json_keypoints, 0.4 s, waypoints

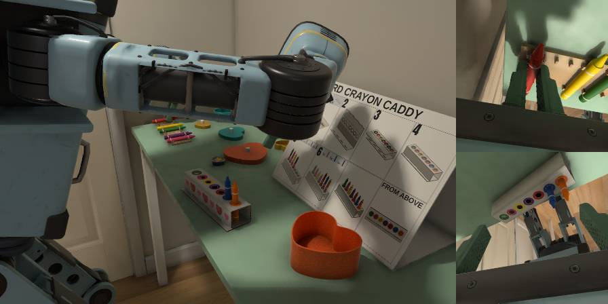R 460 -195 192, -42 20 -88, -42 -91 -1, 110. L 492 474 27, -42 4 -91, -11 -99 1, 13. Base. Camera -2 -818 500, 46 78 -42, 86 -52 -2
{"right": {"points": [510.4, -219.1, 298.2, 486.7, -135.9, 192.7, 432.6, -254.1, 191.7]}, "left": {"points": [543.0, 469.2, 135.7, 490.4, 457.8, 27.2, 493.9, 490.4, 27.0]}, "base": [0.0, 0.0, 0.000]}

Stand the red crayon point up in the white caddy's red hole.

{"right": {"points": [510.1, -219.2, 298.8, 486.4, -135.9, 193.2, 432.3, -254.1, 192.2]}, "left": {"points": [542.6, 423.6, 201.0, 491.7, 414.0, 91.8, 495.1, 442.8, 91.5]}, "base": [0.1, 0.0, 0.000]}
